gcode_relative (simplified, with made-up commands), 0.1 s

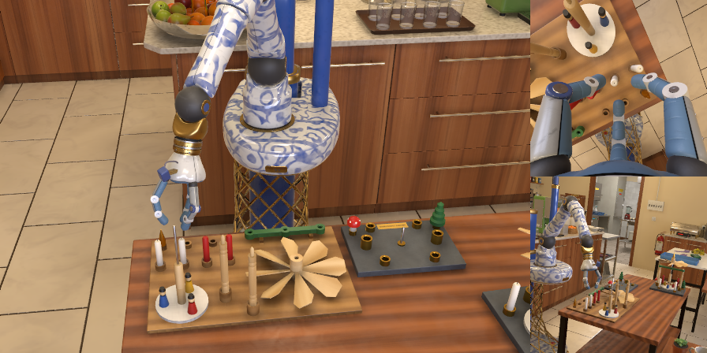R 591 -152 136, 35 -13 -93, -70 -69 -17, 39, tips 0 -28 147, 24 14 146, -24 14 147. Base. Camera 1608 121 901, -84 -7 -53, -8 100 0

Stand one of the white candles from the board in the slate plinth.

G91 G1 X4.6 Y-11.8 Z-3.0 A0.1 B-0.3 C-0.6 S39.3
